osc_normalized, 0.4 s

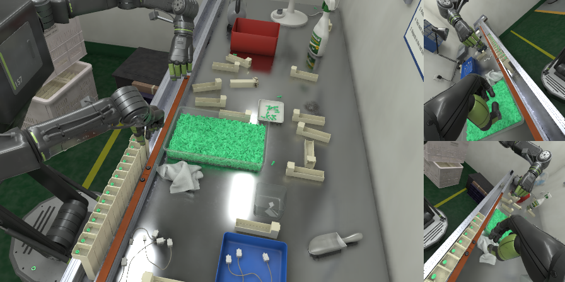R 465 -137 214, -1 1 -100, 1 100 1, 9, tips 14 35 124, 23 58 125, 7 58 125, -10 40 66, -21 39 60. L 492 176 203, 2 0 -100, 0 100 0, 4, tips 17 -33 106, 18 -60 108, 7 -44 74, -10 -40 66, -21 -39 59. Base. Camera 709 -797 870, -6 72 -69, 99 13 4

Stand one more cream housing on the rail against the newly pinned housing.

[0.032, 0.024, -0.011, -0.005, 0.006, 0.000, 0.81, 0.000, 0.000, 0.000, 0.000, 0.000, 0.000, 0.000, 0.000, 0.000, 0.000, 0.000, 0.000, 0.000, 0.000, 0.000, 0.033, 0.023, -0.018, -0.003, 0.008, 0.000, 0.91, 0.000, 0.000, 0.000, 0.000, 0.000, 0.000, 0.000, 0.000, 0.000, 0.000, 0.000, 0.000, 0.000, 0.000, 0.000, 0.452, 0.400, 0.279]
